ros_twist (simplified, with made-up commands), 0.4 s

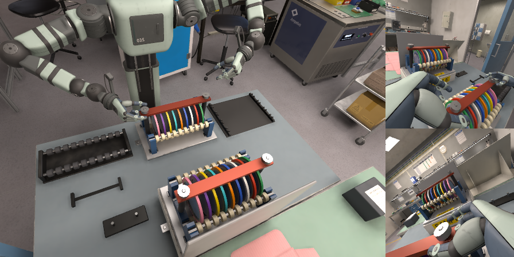R 482 -128 180, 27 95 -13, 96 -28 -1, 35, tips 13 5 105, 12 70 106, 6 36 60, -8 34 53. L 454 180 264, -28 -80 -53, -94 33 1, 34, tips 13 -8 104, 13 -71 105, 6 -36 62, -8 -33 55. Base. Camera 1008 -221 734, -55 32 -77, 41 91 9

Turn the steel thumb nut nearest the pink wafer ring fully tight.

right_twist: {linear: {x: -0.002, y: 0.000, z: 0.001}, angular: {x: 0.00, y: 0.00, z: 0.00}}
right_gripper: {position: 0.034}
right_thumb: {thumb_x: -0.004, thumb_y: 0.019, thumb_z: 0.000}
right_index: {index_x: 0.000, index_y: 0.000, index_z: 0.000}
right_middle: {middle_x: 0.000, middle_y: 0.000, middle_z: 0.000}
right_ring: {ring_x: 0.000, ring_y: 0.000, ring_z: 0.000}
left_twist: {linear: {x: -0.002, y: 0.000, z: 0.001}, angular: {x: 0.00, y: 0.00, z: 0.00}}
left_gripper: {position: 0.034}
left_thumb: {thumb_x: 0.000, thumb_y: 0.000, thumb_z: 0.000}
left_index: {index_x: 0.000, index_y: 0.000, index_z: 0.000}
left_middle: {middle_x: 0.000, middle_y: 0.000, middle_z: 0.000}
left_ring: {ring_x: 0.000, ring_y: 0.000, ring_z: 0.000}
cmd_vel: {linear: {x: 0.000, y: 0.000}, angular: {z: -0.002}}
